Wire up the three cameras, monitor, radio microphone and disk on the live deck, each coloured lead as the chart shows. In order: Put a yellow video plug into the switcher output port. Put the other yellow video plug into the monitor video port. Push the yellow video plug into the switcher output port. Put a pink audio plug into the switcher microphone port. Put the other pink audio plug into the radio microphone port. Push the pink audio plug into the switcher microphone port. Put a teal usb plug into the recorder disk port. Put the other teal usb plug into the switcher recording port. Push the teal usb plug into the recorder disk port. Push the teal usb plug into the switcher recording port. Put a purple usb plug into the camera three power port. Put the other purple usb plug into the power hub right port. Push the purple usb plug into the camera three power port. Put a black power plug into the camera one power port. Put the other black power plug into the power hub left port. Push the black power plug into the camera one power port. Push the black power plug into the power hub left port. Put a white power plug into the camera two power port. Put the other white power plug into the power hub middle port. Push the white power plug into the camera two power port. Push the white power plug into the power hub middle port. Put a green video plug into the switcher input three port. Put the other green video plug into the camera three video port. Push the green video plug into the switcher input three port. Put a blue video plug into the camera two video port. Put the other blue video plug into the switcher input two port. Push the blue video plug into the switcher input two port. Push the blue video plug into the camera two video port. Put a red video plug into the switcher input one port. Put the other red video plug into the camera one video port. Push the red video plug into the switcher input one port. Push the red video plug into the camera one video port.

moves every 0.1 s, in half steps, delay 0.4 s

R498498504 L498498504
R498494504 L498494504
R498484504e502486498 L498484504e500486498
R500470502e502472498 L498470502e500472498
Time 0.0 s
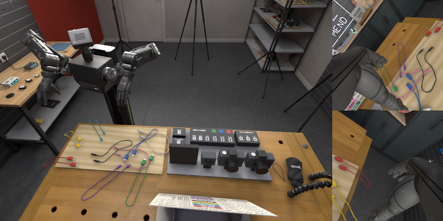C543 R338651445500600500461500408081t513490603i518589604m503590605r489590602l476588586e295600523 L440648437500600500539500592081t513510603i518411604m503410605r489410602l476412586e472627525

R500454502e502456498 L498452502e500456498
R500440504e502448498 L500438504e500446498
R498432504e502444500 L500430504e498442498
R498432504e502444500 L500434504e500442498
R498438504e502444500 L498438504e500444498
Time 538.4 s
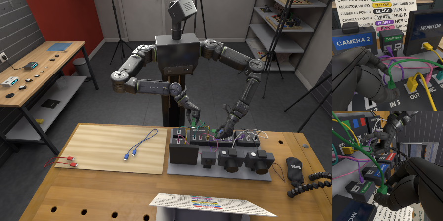C543 R531676416500575433600500500007t518524604i513550606m505538552r492536547l482535543e434633454 L566707420436577506509499600016t512481604i512441605m505463562r491466555l482467550e631648503

Rt503518494i494479490 Lt500496500i501506500
Rt508518494 Lt500496500i501506500
Lt500496500i501506500
Rt508520493i502481492 Lt500496500i501506499
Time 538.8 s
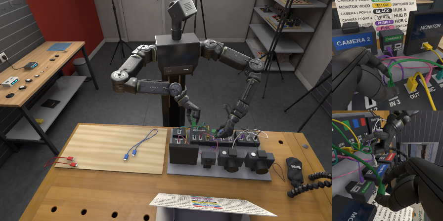C543 R531676416500575433600500500006t512525604i524549606m505538552r492536547l482535543e434633454 L566707421436577506509499600010t512477604i513447606m505463562r491466555l482467550e631648503

Rt503520493i503482492 Lt500496500i500505499
Lt500496500
Rt498520493 Lt501496499i501504499
Lt501491497i502510497m500500498r500499498l500500498
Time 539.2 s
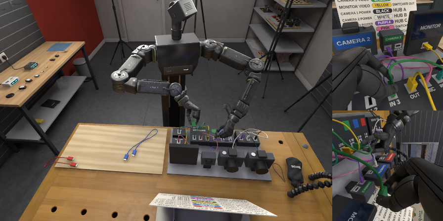C543 R531676416500575433600500500008t515523604i513550605m505538552r492536547l482535543e434633454 L566707421436577506509499600003t513473604i514453606m505463562r491466555l482467550e631648503

Lt501487496i502514495m500500497r500500497
hold
Lt501487496i502513495m500500497r500500498l501500498
Rt498519493 Lt501486496r500500498
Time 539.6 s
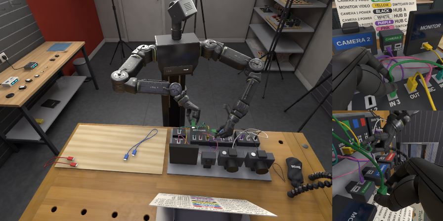C543 R531676416500575433600500500008t518523604i513550605m505538552r492536547l482535543e434633454 L566707421436577506509499600000t513471605i514455606m505463562r491466555l482467550e631648503

Li502513495m500500497r500500498l501500498
Lt501486495r500500498l500500498
hold
L496498502498500500500t500487496m500500498r500500498l500500498
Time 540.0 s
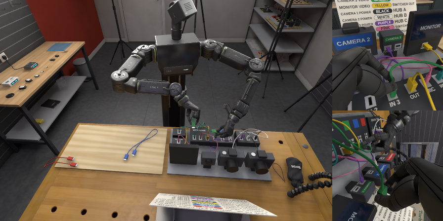C543 R531676416500575433600500500008t517524604i513550605m505538552r492536547l482535543e434633454 L566707421436577506509500600000t513471605i514458605m505463558r492466552l482467547e631648503

Li496509496m500500498r500499498
Lm500500498l500499498
L498498502m500499498r500499499
L498500502t499486496r500499499
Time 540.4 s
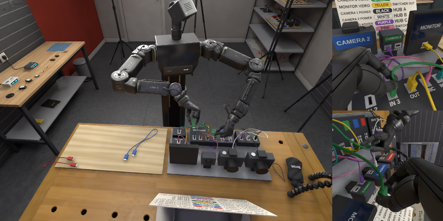C543 R531676416500575433600500500008t515524604i513550605m505538552r492536547l482535543e434633454 L566707421436577506509499600000t515469604i521461604m505463556r492466550l482467545e631648503

L498504502l500499499
L498508504t499488496i495507496r500499499
L498512504i495508496
Rt499519494i503480492 L498518504t499487496i496510495
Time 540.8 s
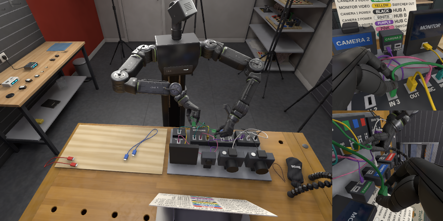C543 R531676416500575433600500500008t515524604i513550605m505538552r492536547l482535543e434633454 L566707421436577506509500600000t515469605i521462604m505463554r492466548l482466543e631648503

L498526504t500486495i499513494
L500530504r499499500
Rt505518494 L500526504
Rt510518494i494482491 L500526504
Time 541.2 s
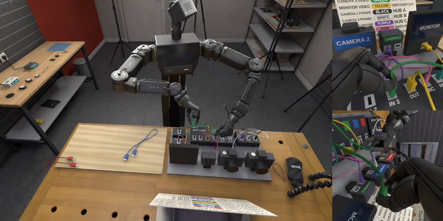C543 R531676417500575433600500500008t514524604i513550605m505538552r492536547l482535543e434633454 L566707421436576505509501600000t514468605i518460605m505462553r492465547l482465542e631648503

Rt512517494i494481490
hold
Rt511519494i500480491
Rt506520493i501482492
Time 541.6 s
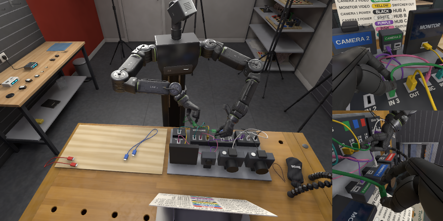C543 R531676417500575433600500500004t507526603i523547605m505538552r492536547l482535543e434633454 L566708421435576505508501600000t512469605i516461604m505462553r491464547l482465542e630649503

Rt502521493i503484493
hold
Rt499520493i499481491
hold
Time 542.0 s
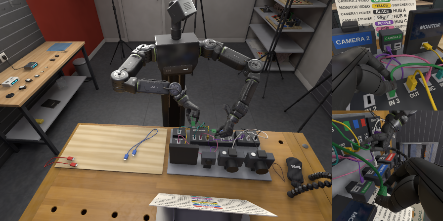C543 R531676417500575433600500500008t518522604i513549605m505538552r492536547l482535543e435633454 L566708421435576505508501600000t512469605i516461604m505462553r491464547l482465542e630650503

hold
Rt499519494i504482493
hold
Rt498519494i500481492
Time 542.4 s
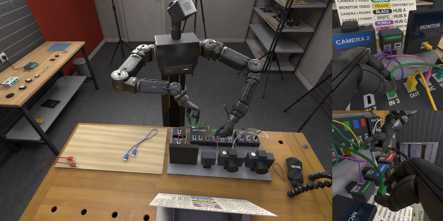C543 R531676417500575433600500500008t518523604i513550605m505538552r492536547l482535543e435633454 L566708421435576505508501600000t512469605i516461604m505462553r491464547l482465542e630650503

Rt503519494i493479490
Rt508518494i491479489 L500516504t501488496i500508496m500500501r500501501l500500501
Rt511518494i494479489 L500504504t501497498i499497500m500501505r501502503l500501503
Rt510520493i501481491 L500500504t501505499i498487501m500501509r501503505l501503505
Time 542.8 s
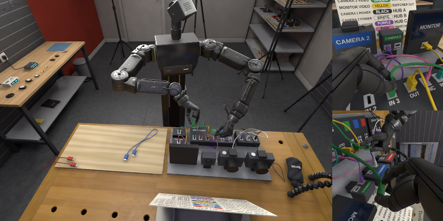C543 R531676417500575433600500500007t514524604i525549606m505538552r492536547l482535543e435633454 L566708421435576505508501600000t512469605i516461604m505462553r491464547l482465542e630650503

Rt504520493i502483493 Lt501506499i498484501r500501506l501501504
Lt501506500i498483502
Rt497520493 Lt500503501i499492501r500499503l500500501
Li499498500r500500502l500500501
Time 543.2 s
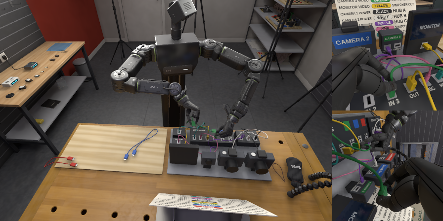C543 R531676416500575433600500500008t518523605i514549605m505538552r492536547l482535543e435633454 L566708421436576505509501600000t512470605i515461604m505463556r492465549l481466544e630649503

Rt495519494 Li500501500l500500501
Lt500499500l500500501
Li500501500l500500501
Ri503481492 Ll500500501
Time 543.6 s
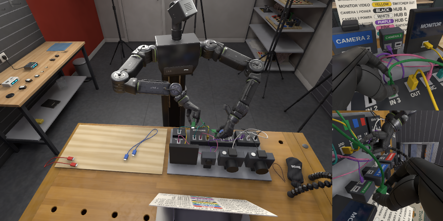C543 R531676416500575434600500500007t521524604i513549605m505538552r492536547l482535543e434633454 L566708421436577505509500600010t513476604i513444605m505463562r492466554l482466548e631649503

hold
hold
Ri497480491
Rt506519493i496480490
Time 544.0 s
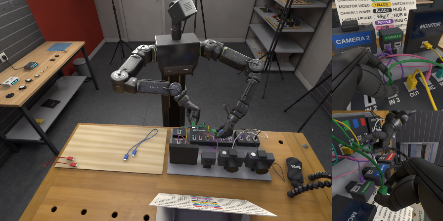C543 R531676416500575433600500500008t517524604i513550606m505538552r492536547l482535543e434633454 L566708421436577505509500600009t513476605i513445605m505463562r492466555l482467549e631649503

hold
Ri503481492
hold
Rt500520494i503482493
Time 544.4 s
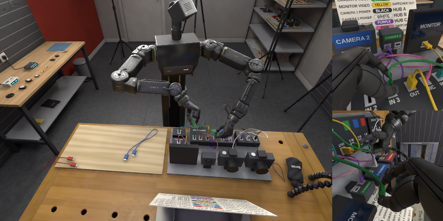C543 R531676416500575433600500500007t511524604i516550606m505538552r492536547l482535543e434633454 L566708421436577505509500600009t513475605i513446605m505463562r492466555l482467549e631649503

Ri499481491
hold
hold
Rt504520493i500481492
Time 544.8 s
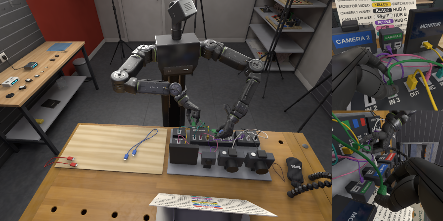C543 R531676416500575433600500500008t517523604i518550606m505538552r492536547l482535543e434633454 L566708421436577505509500600009t513475605i513446605m505463562r492466555l482467549e631649503

R498500502 L498496502
R504506498 L506486502
R510516494498502498500i498480491 L514472500
R518528488496506498500 L524450500
